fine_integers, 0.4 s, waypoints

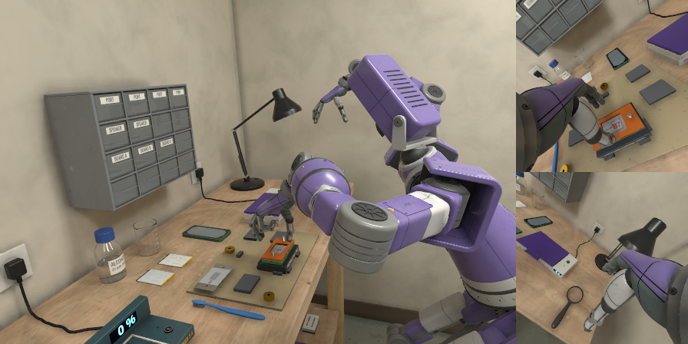R 377 -423 313, 0 0 -100, 100 0 0, 96, tips 15 -12 123, 21 106 124, 4 106 125, -13 107 122. L 477 175 84, 0 -1 -100, -100 5 0, 63, tips 15 -8 124, 24 -86 126, 7 -86 125, -10 -40 66. Base. Camera 248 986 497, 30 -92 -26, -96 -29 -8
37672,-42301,31274,22215,22212,-2,9600,1493,-1202,12307,2112,10563,12425,394,10632,12533,-1255,10667,12163,47682,17460,8394,21578,-22667,109,6334,1521,-779,12432,2377,-8637,12564,659,-8588,12528,-1022,-4023,6551,0,0,0

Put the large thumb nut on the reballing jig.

37686,-42309,31272,22216,22217,-4,9600,1492,-1200,12307,2112,10562,12425,393,10631,12533,-1256,10666,12164,58176,15736,9667,25206,-18750,7,4379,1522,-1749,12431,2381,-7599,12523,660,-7615,12486,-1022,-4023,6651,-1,19,-1
